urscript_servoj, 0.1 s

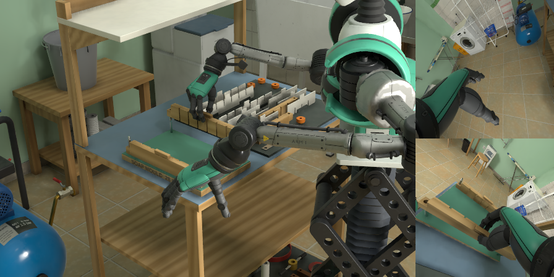R joints 21 38 -10 93 68 -79 -48, 489 -259 934, 1 0 -100, 51 86 0, 15, tips 15 32 124, 24 61 126, 6 62 125, -10 43 56, -22 42 51. L joints 88 119 -90 129 82 -50 13, 336 449 1069, 0 0 -100, -100 0 0, 96, tips 15 12 123, 21 -106 124, 4 -106 125, -13 -107 122, -28 -104 102. Torso joints 352. Base. Camera 46 1548 1833, 21 -86 -47, -98 -22 -3
servoj([0.3723, 0.6582, -0.1815, 1.6260, 1.1784, -1.3862, -0.8319]) # right
rq_move(216) # right
set_thumb([0.015, 0.032, 0.124]) # right
set_index([0.024, 0.061, 0.126]) # right
set_middle([0.006, 0.062, 0.125]) # right
set_ring([-0.010, 0.043, 0.056]) # right
set_little([-0.022, 0.042, 0.051]) # right
servoj([1.5390, 2.0801, -1.5648, 2.2496, 1.4311, -0.8736, 0.2221]) # left
rq_move(0) # left
set_thumb([0.015, 0.012, 0.123]) # left
set_index([0.021, -0.106, 0.124]) # left
set_middle([0.004, -0.106, 0.125]) # left
set_ring([-0.013, -0.107, 0.122]) # left
set_little([-0.028, -0.104, 0.102]) # left
set_torso([0.352])
set_base([0.000, 0.000, 0.0000])

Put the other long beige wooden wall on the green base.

servoj([0.3682, 0.6565, -0.1828, 1.6220, 1.1765, -1.3797, -0.8370]) # right
rq_move(255) # right
set_thumb([0.018, 0.051, 0.117]) # right
set_index([0.023, 0.052, 0.122]) # right
set_middle([0.005, 0.053, 0.122]) # right
servoj([1.5391, 2.0813, -1.5649, 2.2504, 1.4312, -0.8734, 0.2217]) # left
set_base([0.000, 0.000, 0.0001])
